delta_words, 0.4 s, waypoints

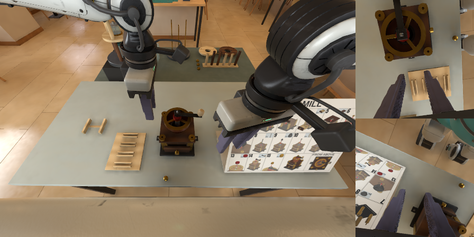R 137 315 138, 1 100 0, -97 1 -26, 38. L -87 313 257, -6 100 0, -1 0 -100, 38. Base. Head 0 54. Camera 537, 0 81 58, 100 0 0

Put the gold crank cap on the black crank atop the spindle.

R left 70 down 60 near 20 tipleft 1 L left 90 down 20 near 10 tipleft 2 B500500500 E499499
